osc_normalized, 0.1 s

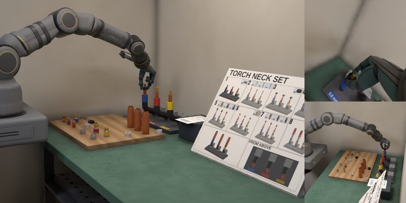R 679 194 149, -4 26 -97, 98 18 0, 11, tips 14 22 104, 13 55 105, 5 37 55. Base. Camera -169 -1265 396, 51 84 -18, 86 -52 1

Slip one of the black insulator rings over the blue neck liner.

[-0.002, -0.003, -0.015, 0.000, 0.000, 0.000, 1.00, 0.000, 0.000, 0.000, 0.000, 0.000, 0.000, 0.000, 0.000, 0.000, 0.000, 0.000, 0.000]
